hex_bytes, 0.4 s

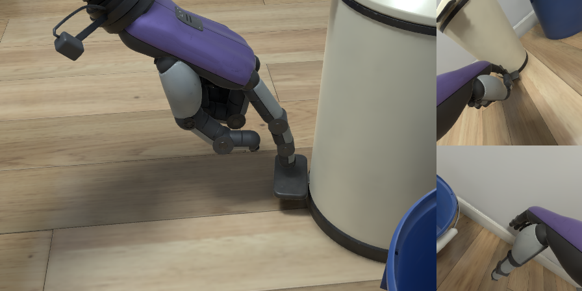R 401 386 -46, 0 100 0, 99 0 11, 168, tips 26 -18 216, 37 182 218, 7 183 219, -22 184 213, -49 181 180. L -17 525 642, 0 100 0, -99 0 -11, 0, tips 57 -136 165, 50 -192 212, 9 -70 112, -17 -66 103, -39 -65 95. Camera 600, -1 62 78, 100 1 0

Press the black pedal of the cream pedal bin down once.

8007FF8008008008000008008008008008008008008008008008008008008008007FF822944800800800FFF800800800800800800800800800800800800800800800
